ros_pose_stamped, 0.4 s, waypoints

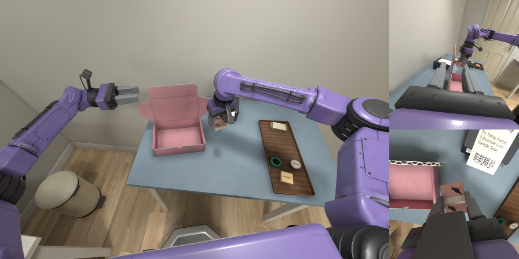R 536 -164 120, 9 1 -100, 21 -98 1, 51. L 613 145 237, 0 -100 -1, -100 0 0, 39. Base. Head -8 53. Camera 124 -10 633, 60 -8 -80, -14 -99 0
right_pose: {position: {x: 0.5360, y: -0.1639, z: 0.1202}, orientation: {x: -0.993, y: -0.105, z: -0.048, w: 0.002}}
right_gripper: {position: 0.0513}
left_pose: {position: {x: 0.6129, y: 0.1455, z: 0.2367}, orientation: {x: 0.501, y: -0.502, z: 0.500, w: 0.497}}
left_gripper: {position: 0.0391}
base: {forward: 0.0000, left: 0.0000, turn_left: 0.000}
head: {pan: -0.139, tilt: 0.926}

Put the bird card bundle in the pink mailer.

right_pose: {position: {x: 0.5288, y: -0.0593, z: 0.0896}, orientation: {x: -0.989, y: -0.001, z: -0.150, w: 0.001}}
right_gripper: {position: 0.0464}
left_pose: {position: {x: 0.6132, y: 0.1456, z: 0.2376}, orientation: {x: 0.501, y: -0.503, z: 0.500, w: 0.496}}
